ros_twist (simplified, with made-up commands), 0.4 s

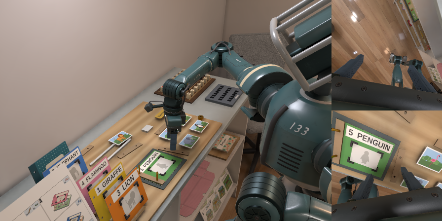R 295 -372 84, 0 0 -100, -15 -99 0, 69. L 393 339 265, 0 0 -100, 0 -100 0, 110. Base. Camera 633 662 827, -25 -83 -49, -96 28 2

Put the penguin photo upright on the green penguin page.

right_twist: {linear: {x: -0.212, y: -0.191, z: 0.000}, angular: {x: 0.00, y: 0.00, z: 1.17}}
right_gripper: {position: 0.069}
left_twist: {linear: {x: 0.000, y: 0.000, z: 0.000}, angular: {x: 0.00, y: 0.00, z: 0.00}}
left_gripper: {position: 0.110}
cmd_vel: {linear: {x: 0.000, y: 0.000}, angular: {z: 0.000}}
